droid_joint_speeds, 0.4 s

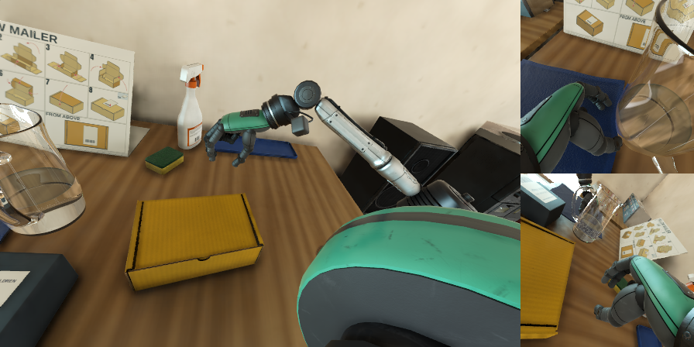R joints -22 74 56 121 106 -65 -25, 470 -330 897, 15 12 -98, 71 68 19, 39, tips 15 20 124, 24 73 125, 6 73 125, -10 40 66, -21 39 60. L joints 85 37 -66 87 71 -59 58, 654 44 799, -16 -54 -82, -98 2 18, 56, tips 15 -12 125, 24 -82 126, 6 -84 125, -10 -40 66, -21 -39 59. Torso joints 115. Base. Head -49 26. Camera 197 -69 1156, 43 -68 -60, -72 -66 23

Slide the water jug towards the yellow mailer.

[0.00, -0.02, -0.01, -0.01, 0.01, 0.02, 0.00, 0.61, -0.001, -0.006, 0.001, 0.000, 0.004, 0.001, 0.002, 0.004, 0.001, 0.000, 0.000, 0.000, 0.001, 0.003, 0.001, 0.01, -0.13, -0.03, -0.02, -0.11, -0.02, 0.12, 0.61, 0.002, -0.034, -0.004, 0.000, 0.017, -0.001, 0.000, 0.013, -0.002, 0.000, 0.000, -0.004, 0.002, -0.001, -0.007, 0.000, 0.000, 0.000, 0.002, 0.00, 0.00]
